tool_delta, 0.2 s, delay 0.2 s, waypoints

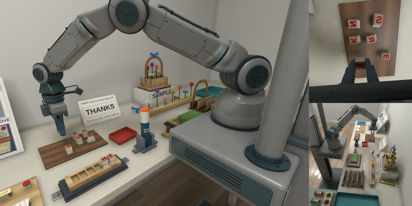R -360 316 558, 0 100 1, 67 1 -74, 21. Base. Camera 385, 0 34 94, 100 0 0

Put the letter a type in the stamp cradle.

R513589480500500498496 B500500500
